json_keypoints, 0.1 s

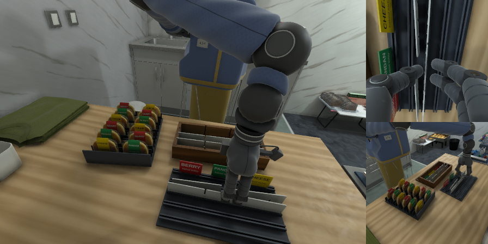R 854 215 94, 2 0 -100, 99 13 2, 13, tips 0 -18 176, 15 17 178, -15 17 178. Base. Camera 1167 160 503, -79 -23 -57, -31 95 5
{"arm": {"points": [852.0, 214.8, 213.5, 837.8, 212.6, 93.3, 870.3, 216.8, 93.8], "thumb": [0.0, -18.4, 176.5], "index": [15.2, 17.0, 177.9], "middle": [-15.2, 16.9, 178.0]}, "base": [0.0, 0.0, 0.000]}

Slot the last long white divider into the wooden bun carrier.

{"arm": {"points": [852.2, 214.8, 206.4, 838.2, 212.6, 86.2, 870.4, 216.9, 86.7], "thumb": [0.0, -17.7, 176.0], "index": [15.2, 16.5, 178.0], "middle": [-15.2, 17.0, 178.0]}, "base": [-0.1, 0.2, 0.000]}
